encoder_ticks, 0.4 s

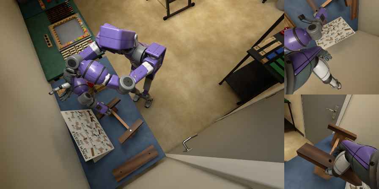R joints 104 30 -86 89 -74 63 160, 470 8 988, -25 -1 -97, 22 97 -7, 37, tips 15 19 125, 20 71 125, 3 71 125, -12 71 121. L joints 132 -1 -65 76 55 -92 -124, 589 -122 1372, 97 -25 0, 0 -2 100, 87, tips 15 4 124, 21 -98 126, 4 -98 125, -13 -98 122. Torso joints 460. Base. Camera 587 465 2111, -29 -23 -93, -49 87 -6
3227,2394,1075,3064,1208,2760,3873,37,15,19,125,20,71,125,3,71,125,-12,71,121,3544,2035,1305,2910,2678,996,635,87,15,4,124,21,-98,126,4,-98,125,-13,-98,122,460,0,0,2048

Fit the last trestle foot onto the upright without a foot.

3229,2397,1072,3067,1206,2763,3881,40,15,16,125,20,72,125,4,73,125,-12,72,121,3545,2034,1305,2909,2678,996,634,87,15,4,124,21,-98,126,4,-98,126,-13,-98,122,460,0,0,2048
